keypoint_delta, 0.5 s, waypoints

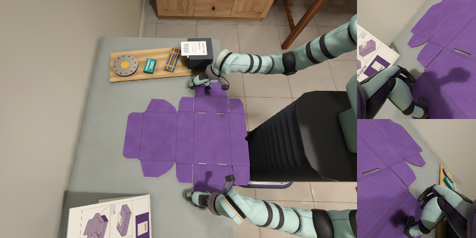R 102 732 407, 11 99 0, -99 11 4, 25, tips 13 13 91, 13 66 92, 5 37 62. L 84 732 -50, 12 99 -1, 99 -12 -3, 25, tips 13 -13 90, 13 -65 91, 5 -37 62. Base. Camera 1533, 0 94 33, 100 0 0

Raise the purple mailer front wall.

R520480498506500499497501500t500500500i500500499m500500500 L519480499504500498495501500t500500501i500499500m500500500 B500501500
